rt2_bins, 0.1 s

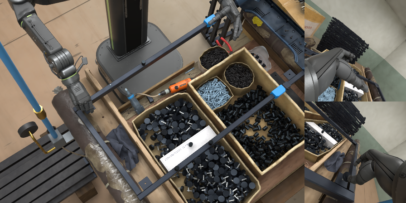R 397 -502 233, 26 -1 -96, 96 -5 26, 20, tips 12 17 104, 13 62 106, 6 36 62, -8 34 55, -18 33 50. L 489 17 421, 36 -92 -16, -93 -36 -2, 81, tips 13 10 103, 18 -89 104, 3 -89 105, -11 -90 102, -24 -88 86. Camera 954 -660 1590, -30 25 -92, 58 82 3

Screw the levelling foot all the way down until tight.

0 129 130 128 128 128 128 192 128 128 128 128 128 128 128 128 128 128 128 128 128 128 128 128 128 128 128 128 128 0 128 128 128 128 128 128 128 128 128 128 128 128 128 128 128
